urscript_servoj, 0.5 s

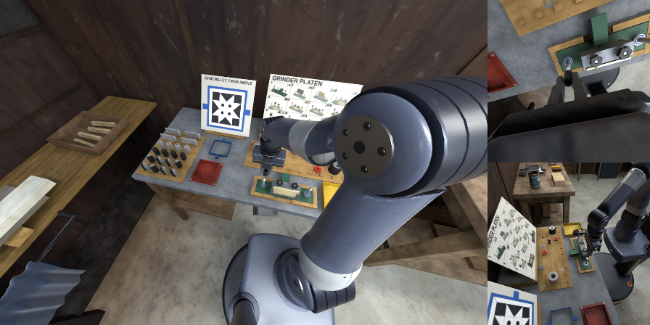R joints -27 21 104 0 55 27, 381 162 152, 0 -1 -100, -1 -100 1, 18. Torso joints 467. Base. Camera 12 170 703, 57 13 -81, 22 -97 0
servoj([-0.4687, 0.3652, 1.8181, -0.0045, 0.9624, 0.4786])
rq_move(214)
set_torso([0.467])
set_base([0.000, 0.000, 0.0000])

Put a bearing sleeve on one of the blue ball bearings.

servoj([-0.4716, 0.4035, 1.8364, -0.0048, 0.9063, 0.4815])
rq_move(227)
